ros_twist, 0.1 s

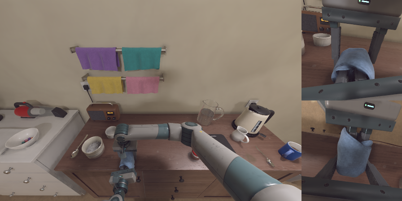R 460 143 126, 0 0 -100, -1 100 0, 74. L 480 146 141, 98 1 -21, 6 -96 26, 12. Base. Head 0 35. Camera 143 2 803, 82 0 -58, 0 -100 0

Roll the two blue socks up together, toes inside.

right_twist: {linear: {x: -0.009, y: -0.006, z: 0.010}, angular: {x: -0.01, y: 0.14, z: 0.00}}
right_gripper: {position: 0.110}
left_twist: {linear: {x: 0.019, y: 0.000, z: 0.010}, angular: {x: 0.08, y: 0.01, z: -0.01}}
left_gripper: {position: 0.012}
cmd_vel: {linear: {x: 0.000, y: 0.000}, angular: {z: 0.00}}
head: {pan: 0.00, tilt: 0.00}
